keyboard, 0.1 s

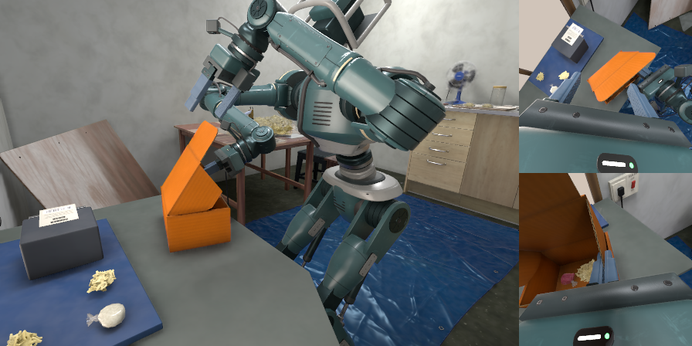R -165 253 748, -86 42 -30, -32 3 95, 1. L -108 62 630, -59 80 12, 49 24 84, 85. Base. Camera 358, 0 31 95, 100 -1 0

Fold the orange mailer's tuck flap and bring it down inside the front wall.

R> x1 L> a10 w3 k1 e4 l1
